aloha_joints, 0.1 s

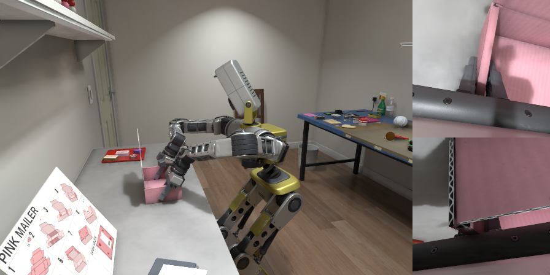R joints 87 34 -87 113 -125 90 -95, 497 -109 822, 55 -7 -83, 13 99 0, 9. L joints 115 33 -119 110 69 -56 78, 525 106 827, 57 -9 -82, -14 -99 2, 15. Torso joints 240. Base. Camera 728 1129 1390, -36 -89 -29, -93 38 -2
[2.002, 0.582, -2.082, 1.912, 1.202, -0.973, 1.361, 0.13, 1.526, 0.595, -1.513, 1.967, -2.174, 1.566, -1.653, 0.09, 0.240, 0.000, 0.000, 0.000]

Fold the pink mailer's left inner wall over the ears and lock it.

[2.003, 0.577, -2.088, 1.905, 1.204, -0.982, 1.349, 0.23, 1.518, 0.594, -1.528, 1.975, -2.214, 1.561, -1.633, 0.08, 0.239, 0.000, 0.000, 0.000]
